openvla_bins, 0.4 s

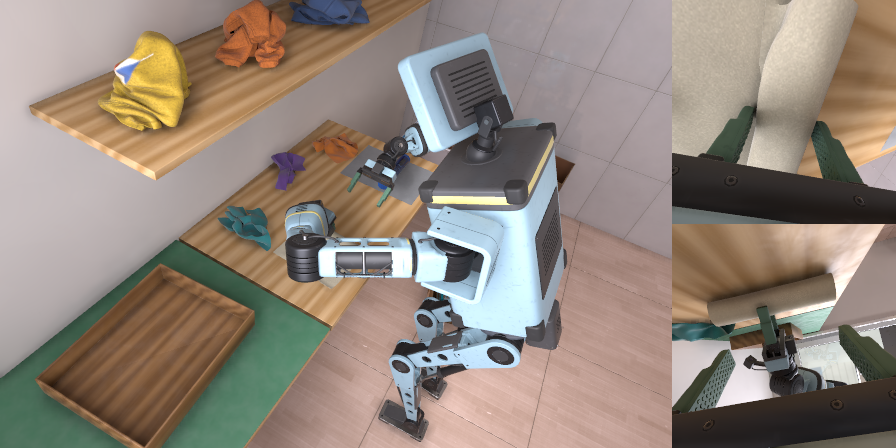R 99 -96 1583, -53 82 -20, 82 45 -34, 108. L -32 40 1562, 19 36 91, 54 -81 20, 61. Base. Camera 1149, 10 -71 -69

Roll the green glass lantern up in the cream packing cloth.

128 128 128 128 128 128 252 127 126 122 128 128 128 149 128 128 128
